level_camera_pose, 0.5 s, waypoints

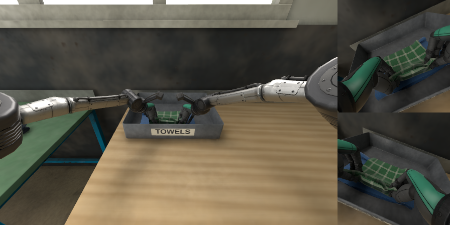R 58 396 539, -37 93 3, 0 -3 100, 0, tips 15 37 125, 22 51 126, 2 49 127, -13 47 122, -28 49 109. L -65 394 541, 30 95 2, 0 2 -100, 0, tips 17 -31 123, 21 -46 124, 4 -45 125, -12 -46 122, -27 -88 110. Base. Head 0 20. Camera 444, 0 53 85, 100 0 0
R515599385463593503500497600000t500500500i500500500m500500500r500500500l500500500 L484599385530595502500502400000t500500500i500500500m500500500r500500500l500500500 B500500500 E500500

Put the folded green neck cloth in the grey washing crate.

R515599385463593503500497600048t501476499i498528499m503525498r500532500l500528501 L484599385530595502500502400047t498516501i499468501m500467500r500469501l500506500
